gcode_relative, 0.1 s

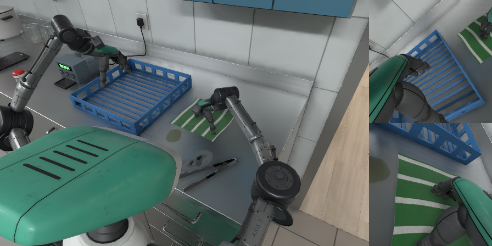R 659 104 13, 1 2 -100, 46 89 2, 96, tips 15 -13 122, 21 106 124, 4 107 125, -13 107 122, -28 104 102. L 491 356 245, 0 0 -100, -100 0 0, 96, tips 15 12 123, 21 -106 124, 4 -106 125, -13 -107 122, -28 -104 102. Camera 34 -266 652, 60 45 -66, 55 -83 -7

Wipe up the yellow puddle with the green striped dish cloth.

T1 G91 G1 X-12.9 Y9.5 Z-1.0
